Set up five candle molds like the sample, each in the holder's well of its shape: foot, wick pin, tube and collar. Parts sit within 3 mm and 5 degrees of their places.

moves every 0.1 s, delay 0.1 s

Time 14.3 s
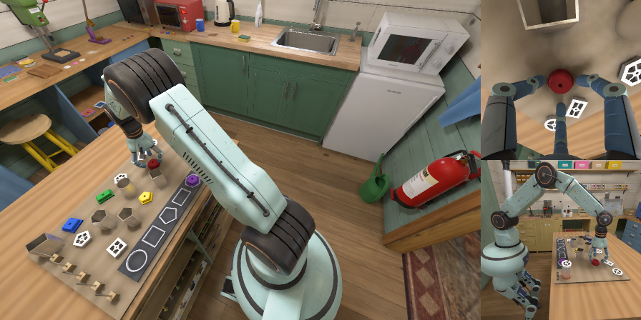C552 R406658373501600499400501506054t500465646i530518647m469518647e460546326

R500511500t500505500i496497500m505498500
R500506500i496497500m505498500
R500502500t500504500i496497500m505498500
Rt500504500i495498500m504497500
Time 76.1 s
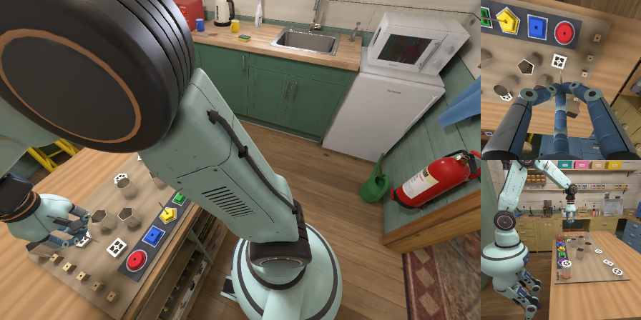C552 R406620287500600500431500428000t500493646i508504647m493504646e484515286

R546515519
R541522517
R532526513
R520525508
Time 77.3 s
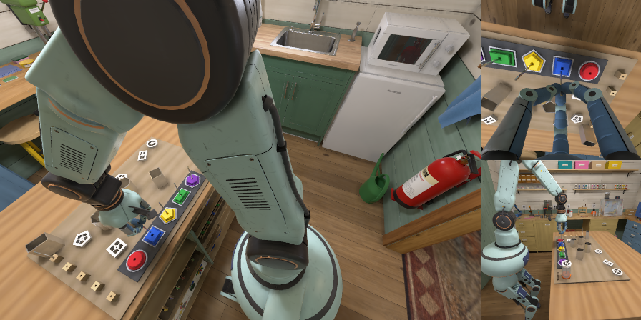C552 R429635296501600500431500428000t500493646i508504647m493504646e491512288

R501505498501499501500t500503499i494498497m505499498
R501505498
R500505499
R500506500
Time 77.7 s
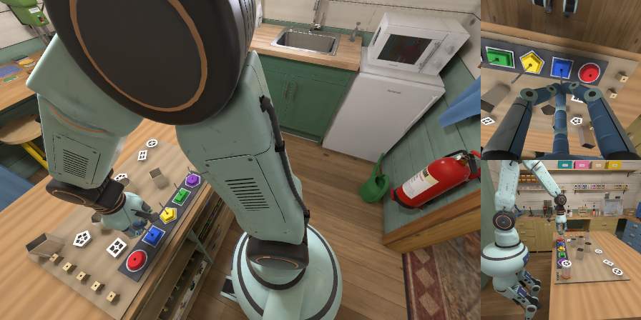C552 R429637296500600501432501427000t500493646i508505647m493504647e490513287

R500506500
R500505500
R500505500
R500506500
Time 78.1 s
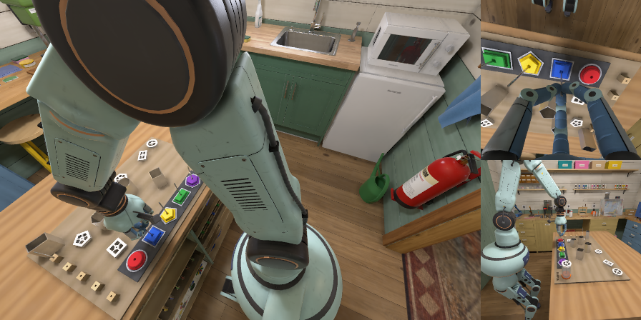C552 R429639296500600501432501427000t500493646i508505647m493504647e488513288

R500506500
R500505500
hold
hold
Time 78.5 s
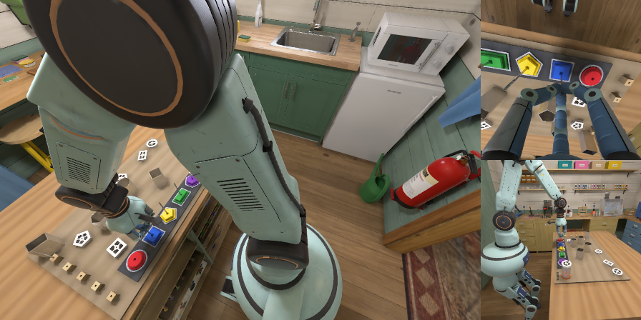C552 R429642296500600501432501427000t500493646i507505647m493504647e487514288

R500500500
hold
hold
Rt500502499i495497497m505497497
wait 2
R500500500t500501499i497498498m503499498
R500499500t500501500i499500500m500501500
Rt500498500i502501500m498501500
R500498500t500496500i503502500m497502500
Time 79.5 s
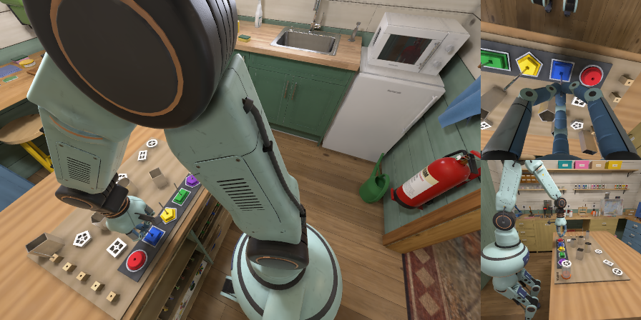C552 R429641296500600501432501427001t500492647i508505647m492504646e487514288

R500492500t500490500i508505500m492505500
R499485500i507504500m493504500
R496476499i505503500
R490469498
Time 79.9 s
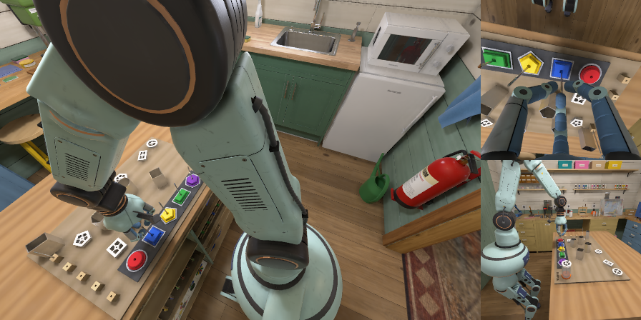C552 R429637296500600501432501427018t500483647i515509647m486508646e491512287

R478469495
R465474491
R456481489
R452486489
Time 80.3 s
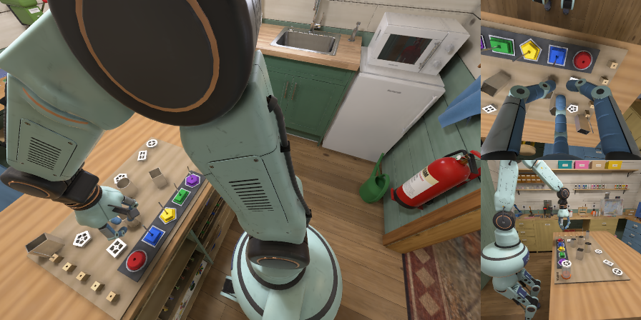C552 R417624293500600501432501427020t500482647i516509647m484509646e487513286

R452492489499501500500
R452495489499501500500
R451498488
R451501488
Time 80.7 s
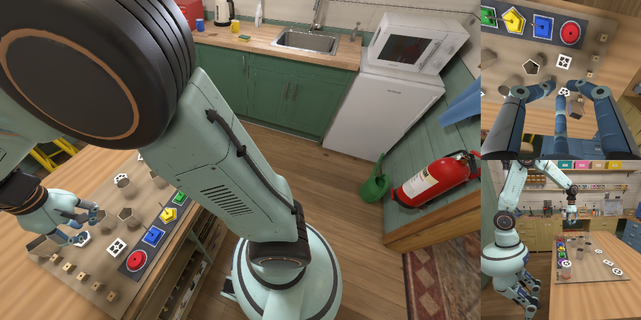C552 R399621288501600500431501428020t500482647i516509647m484509646e476519286

R451504488
R451507488
R452511489
R453516489
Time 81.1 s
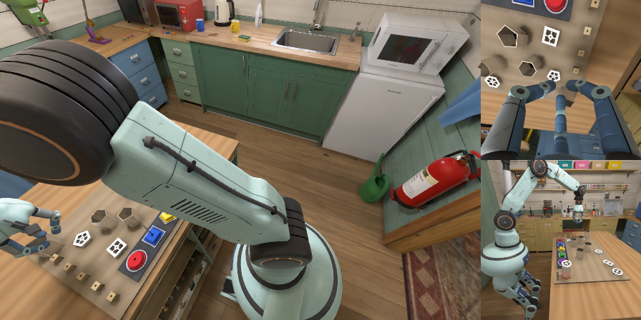C552 R378622283501600501431501428020t500482647i516509647m484509646e459530284

R461521490
R469525492
R480523496
R491517499
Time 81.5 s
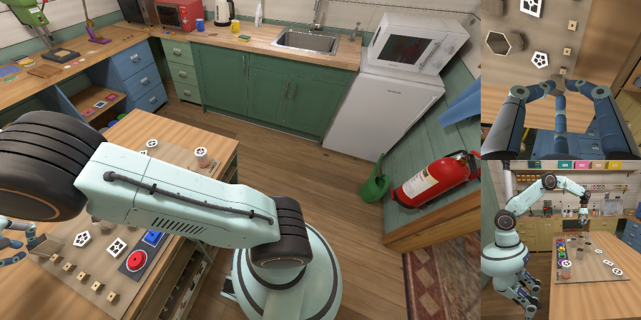C552 R360631279501600501431501428020t500482647i516509647m484509646e444547281

R497509500
R500503500500500500500
hold
hold
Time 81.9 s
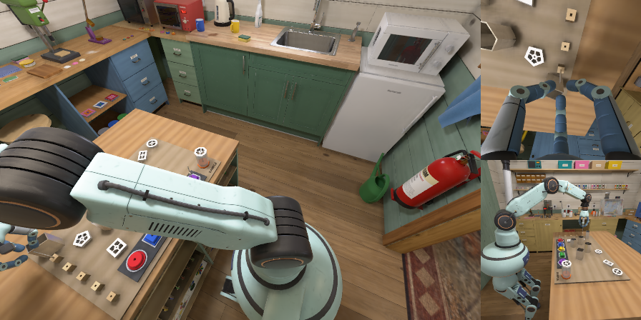C552 R358636279501600500431501428020t500482647i516509647m484509646e441551281

R502511500t500506500i496497500m504498500
R503521501
R501521501t500506500i496497500m504498500
R500514500t500506500i495498500m504498500
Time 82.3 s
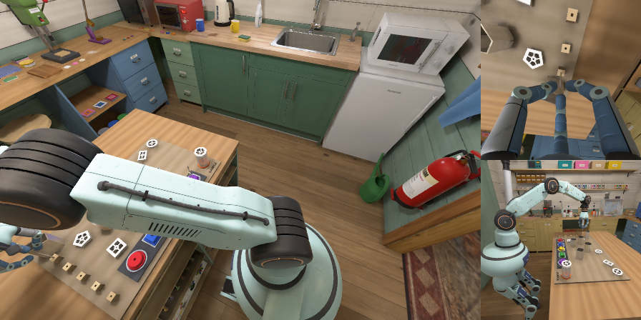C552 R358640279501600501431501428014t500486647i514508647m486508647e441552281

R500508500t500506500i495498500m504498500
Rt500506500i495498500m504497500
R500500500t500504500i495497500m504497500
Ri495497500m505497500
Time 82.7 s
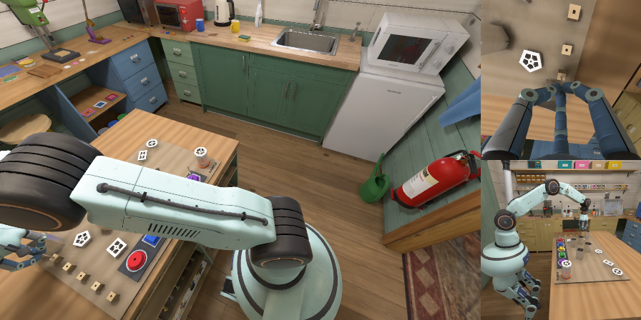C552 R358644279501600500431501428002t500494647i508505647m491505647e440553281

Rt500503498i496497498m504498498
Rt500505497i495497496m506497496
hold
R500499500
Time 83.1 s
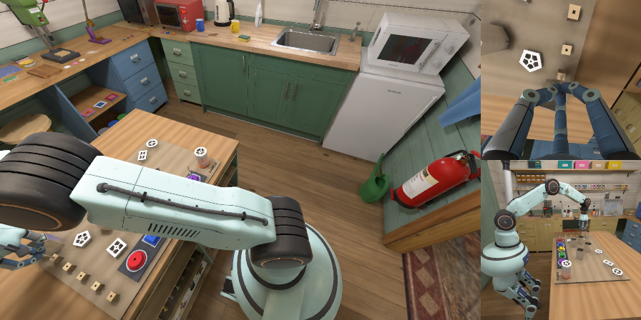C552 R358644279501600500431501428000t500494647i508504647m492504647e440553281

R500493500m505498497
R501485500
R503473500
R507464500
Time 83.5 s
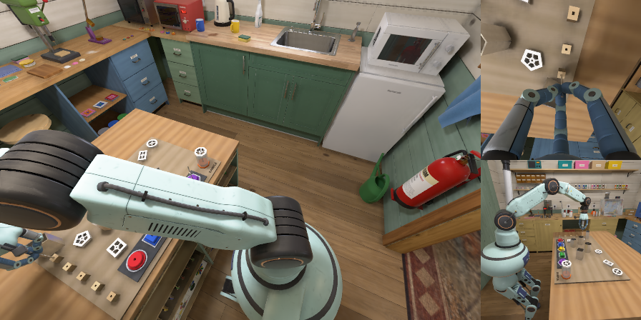C552 R359640279501600500431501428000t500495647i508504647m492505647e442550281

R517461500
R529464499
R538470499
R544476499
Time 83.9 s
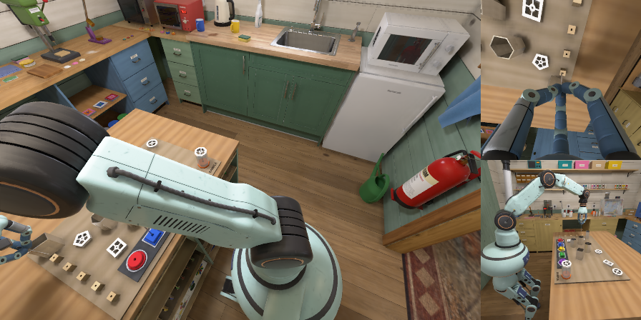C552 R368624279500600501431501428000t500495647i508504647m492505647e454535281

R547484499
R548489499
R549494499
R550498499
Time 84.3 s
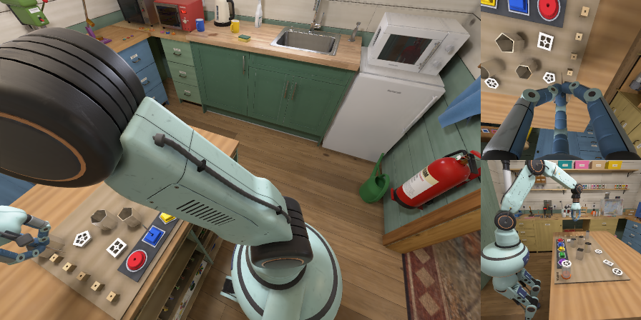C552 R386618278500600501431500428000t500495647i508504647m492505647e467524282

R549503499t500503498i494498497
R549507499
R547514499
R543521499
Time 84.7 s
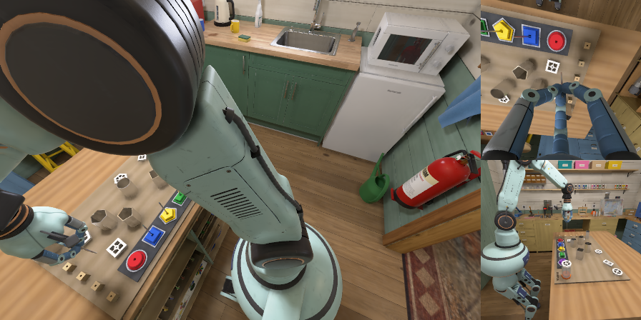C552 R407619278500600501431500428000t500495646i508505647m492505647e484515283

R531527499
R518529499
R508526500
R502519500
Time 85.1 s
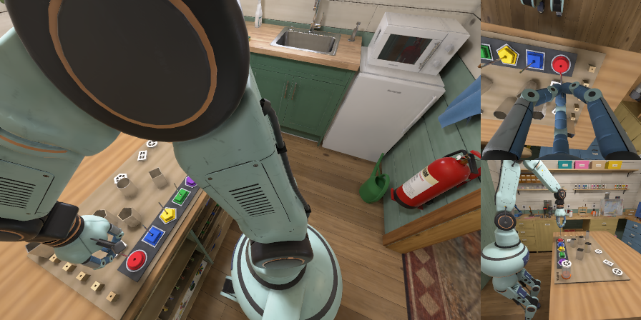C552 R421629277501600500431501427000t500495646i507505647m492505647e489513283

R501510500
R500503500
hold
hold
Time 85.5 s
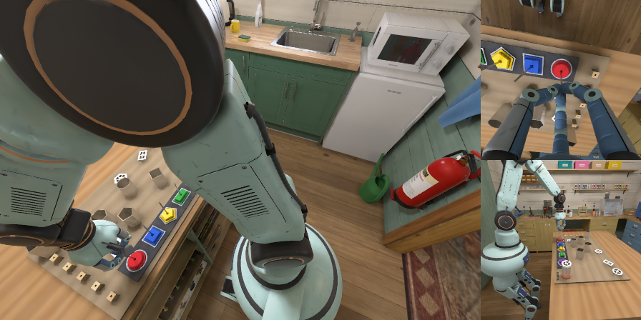C552 R422635277501600500431501427000t500495646i507505647m492505647e486514283

R499501500
R499503501499500500500
R498505501499500499500
R498505500
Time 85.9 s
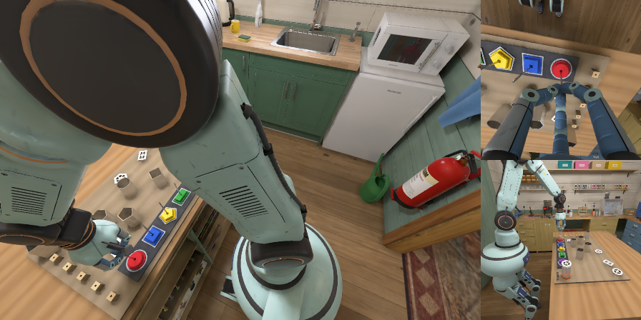C552 R422636278501600500431501428000t500495646i507505647m492505647e485514283

R499506500
R500505500
R500505500
R500506500
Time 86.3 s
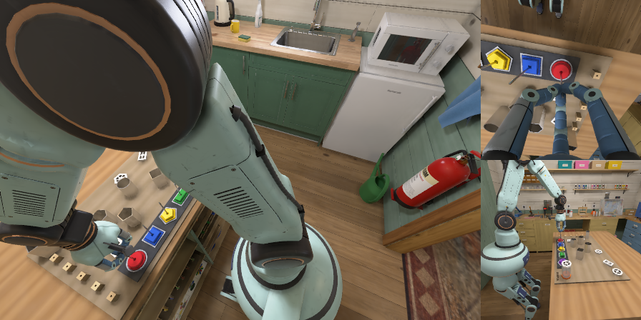C552 R421638278502600500431501427000t500495646i507505647m492505647e483515283

R500506500
R500506500
R500506500
R500505500
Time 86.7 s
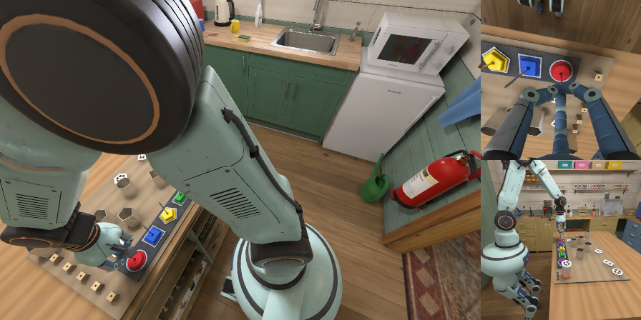C552 R421641278502600500431501427000t500495646i507505647m492505647e481516283

R500503500
hold
Rt500502499m506498497
hold
Ri495498497m505498497
Rt500501500i498499499m502499499
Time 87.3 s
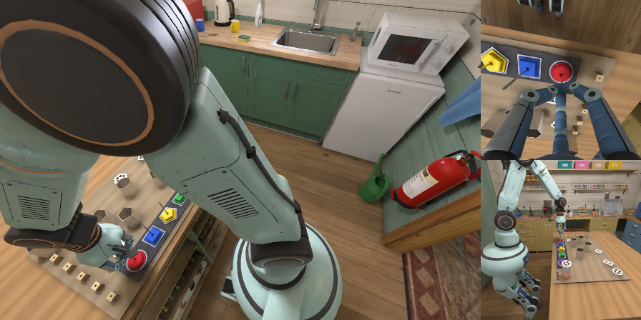C552 R421642278502600500431501427000t500495646i508505647m492505646e480516283

R500499500t500499500i501500500m499500500
Rt500497500i503502500m497501500
R500498500t500495500i504503500m496503500
R500492500t500483500i513508500m487508500
R500484500t500477500i518510500m482511500
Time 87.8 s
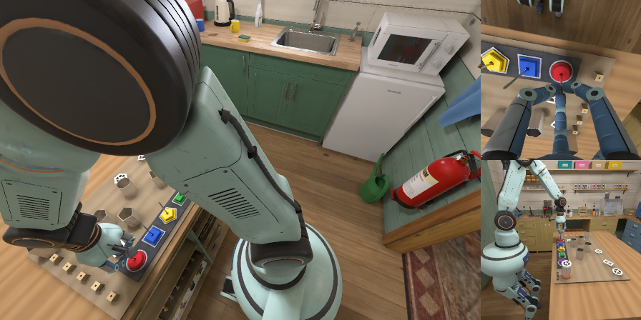C552 R421640278502600500431501427013t500487647i513508647m487508646e482516283

R496476500500503500500t500481500m486508500
R489470501500506500500
R475470503500511500500m497502500
R461474504500515500500
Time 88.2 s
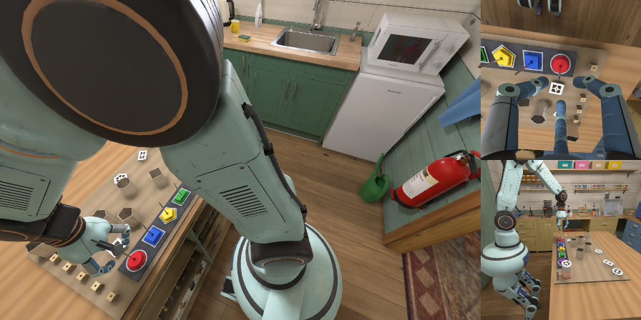C552 R418630278501600500427501432046t500469647i527516647m473515647e485514283

R452481505500517500500
R449488505500518500500
R448494505500518500500
R447497506500518500500
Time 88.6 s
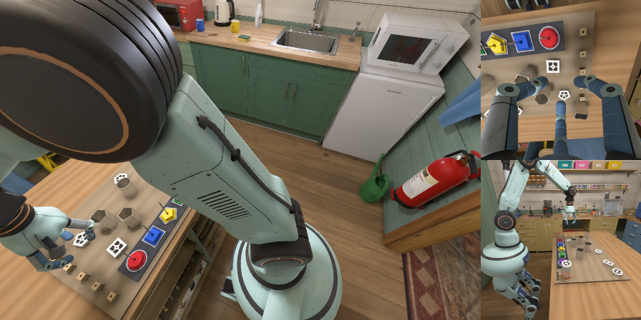C552 R397622280502600499412501453048t500468647i528516647m472516647e476519283

R448501506501517501500
R449505506501517501500
R448509505500518501500
R448512505500518501500
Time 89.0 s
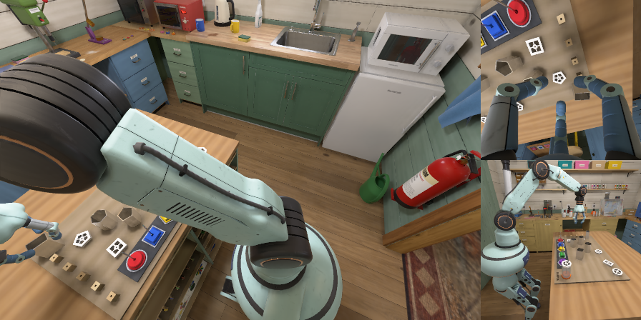C552 R374623283502600500402502479048t500468647i528516647m472516647e458531283

R451517505501517501500
R454522505501517501500
R460529504500517502500
R469534503500515502500
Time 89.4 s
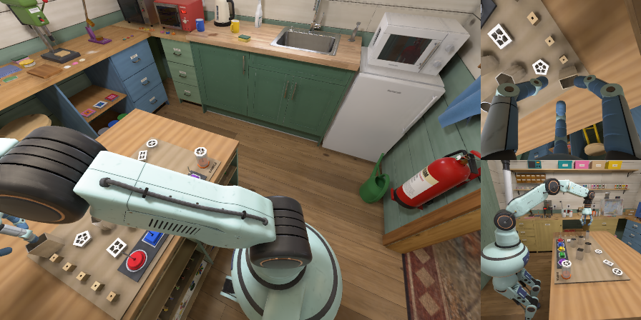C552 R352633285502600500400502508048t500468647i528516647m472516647e437559283

R481529502500511501500
R492521501500506501500
R497511501
hold
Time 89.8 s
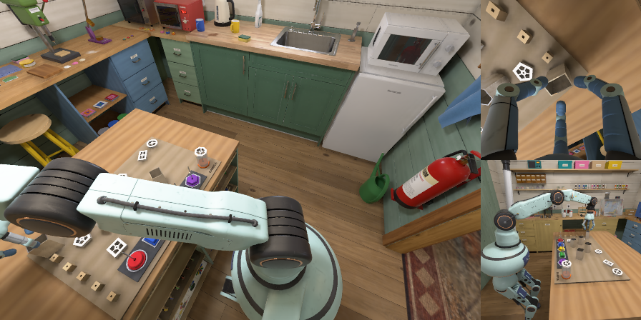C552 R347643285501600500402501519048t500468647i528516647m472516647e433569283

R500500500
hold
hold
R500510500
